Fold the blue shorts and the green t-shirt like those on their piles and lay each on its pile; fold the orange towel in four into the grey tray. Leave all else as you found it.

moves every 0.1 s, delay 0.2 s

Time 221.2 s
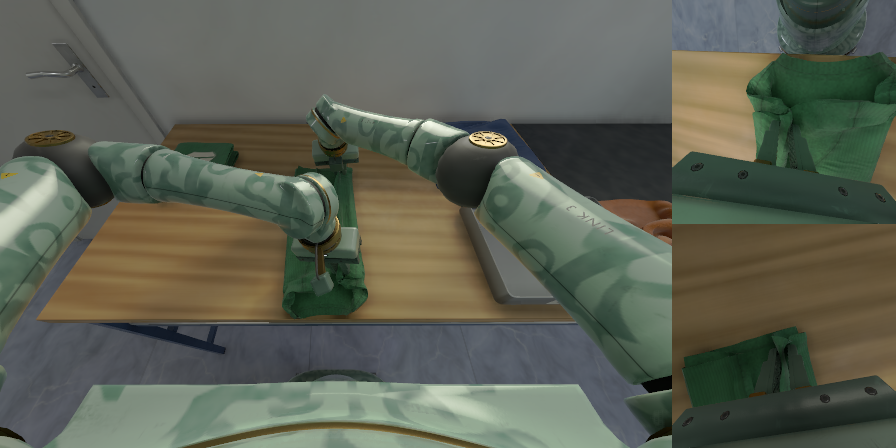C555 R504614377513593534599487499012e546549306 L503611299523597500404523516015e419547304 E500555

R494499500501499505500 L493499500500500507500
R494500499501499505511 L493499500500500507515
R494499499501499505500 L493499500500500507500
R495499499501500504500 L493499500500500507500
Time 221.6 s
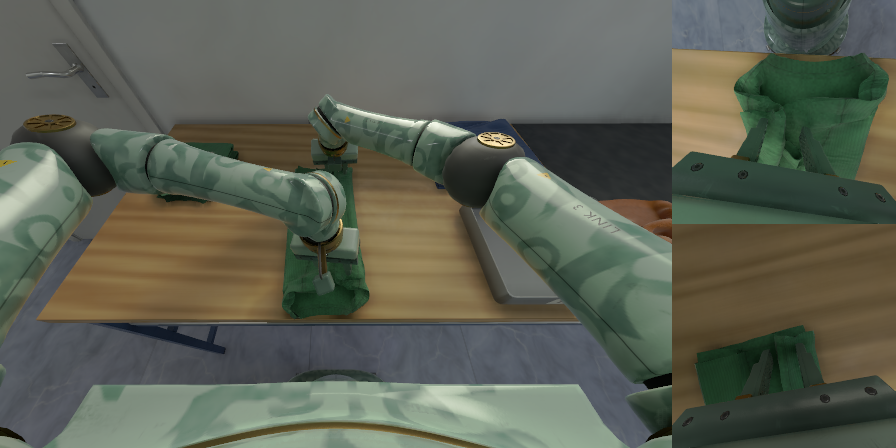C555 R501614377506593536600494500033e548549307 L500611299513599500402513516045e422543306 E500555

R494499499501500503500 L491499500500500505500
R493500500501499502500 L488499500500500503500
R492500500501499502500 L487499500
R492499499501500502500 L487500500500500501500
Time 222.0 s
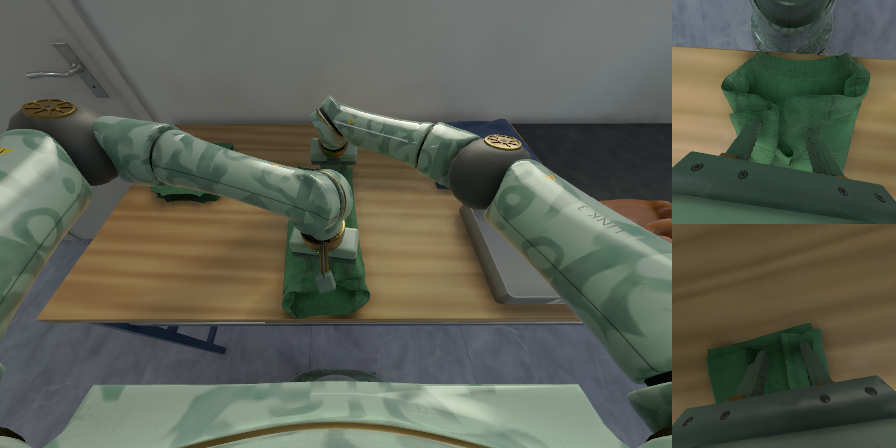C555 R499614377500593537600500501044e550550307 L496611300504600500401504516060e424539306 E500555

R492499499502500501500 L488500500
R492499500502500501500 L487499500500500501500
R492499500501500501500 L487499501500500501500
R492499499501500502500 L487500501500500501500
